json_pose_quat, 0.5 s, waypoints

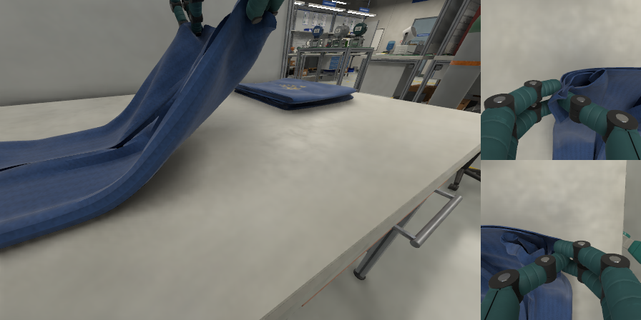R 398 -20 972, 10 -17 -98, -86 -50 -1, 0, tips 0 0 140, 12 1 143, -12 6 145. L 577 81 970, 10 -17 -98, -87 -49 0, 0, tips 0 4 141, 12 -8 144, -12 -9 144. Base. Head 0 32. Camera 185 0 932, 85 0 -53, 0 -100 0
{"right": {"position": [0.398, -0.020, 0.972], "rotation": [0.047, 0.862, -0.496, 0.087], "gripper": 0.000, "thumb": [0.000, 0.000, 0.140], "index": [0.012, 0.001, 0.143], "middle": [-0.012, 0.006, 0.145]}, "left": {"position": [0.577, 0.081, 0.970], "rotation": [0.048, 0.860, -0.501, 0.084], "gripper": 0.000, "thumb": [0.000, 0.004, 0.141], "index": [0.012, -0.008, 0.144], "middle": [-0.012, -0.009, 0.144]}, "base": [0.000, 0.000, 0.000], "head": [-0.001, 0.560]}

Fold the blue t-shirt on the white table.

{"right": {"position": [0.382, 0.006, 1.013], "rotation": [0.068, 0.858, -0.494, 0.123], "thumb": [0.000, 0.018, 0.128], "index": [0.012, -0.015, 0.134], "middle": [-0.012, -0.014, 0.134]}, "left": {"position": [0.564, 0.108, 1.010], "rotation": [0.068, 0.856, -0.498, 0.120], "thumb": [0.000, -0.015, 0.129], "index": [0.012, 0.011, 0.134], "middle": [-0.012, 0.009, 0.135]}}
